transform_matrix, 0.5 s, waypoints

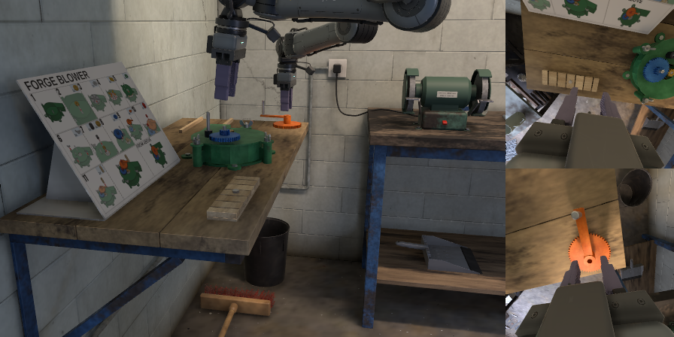R 310 -473 921, 1 0 -100, 3 -100 0, 40. L 261 243 1070, 13 1 -99, 9 -100 0, 44. Base. Camera -130 1231 1217, 30 -91 -29, -95 -32 0
right matrix: 1.000 0.027 0.006 0.310 0.027 -1.000 0.001 -0.473 0.006 -0.001 -1.000 0.921; gripper: 0.040
left matrix: 0.988 0.089 0.126 0.261 0.088 -0.996 0.008 0.243 0.126 0.003 -0.992 1.070; gripper: 0.044
base: 0.000 0.000 0.000

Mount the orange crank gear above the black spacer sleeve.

right matrix: 1.000 0.028 0.000 0.310 0.028 -1.000 -0.006 -0.471 0.000 0.006 -1.000 0.874
